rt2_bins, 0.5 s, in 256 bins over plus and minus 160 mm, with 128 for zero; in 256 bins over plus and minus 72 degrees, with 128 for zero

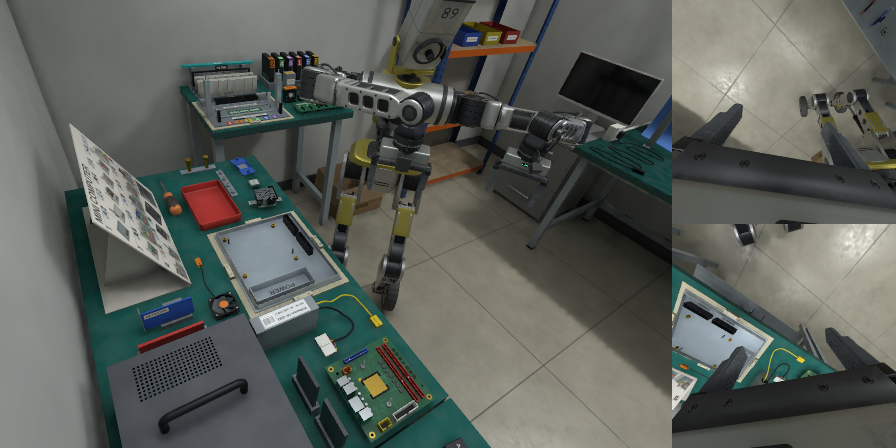R 482 -3 258, 0 0 -100, 0 100 0, 110. L 339 330 220, 0 0 -100, -34 -94 0, 110. Base. Camera 1275 -98 777, -76 -3 -64, -15 98 13

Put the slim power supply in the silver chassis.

0 128 128 128 128 128 128 0 128 128 128 128 128 128 0 245 128 128
